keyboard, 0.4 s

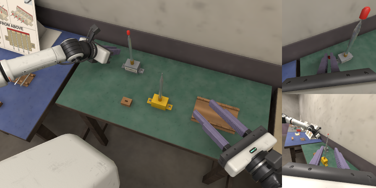R 154 541 244, -52 18 83, 85 0 53, 45. L -138 712 608, 41 70 58, 81 0 -58, 11. Camera 797, -4 87 48, 100 4 0

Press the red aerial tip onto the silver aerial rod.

L> a6 r34 s31 x4
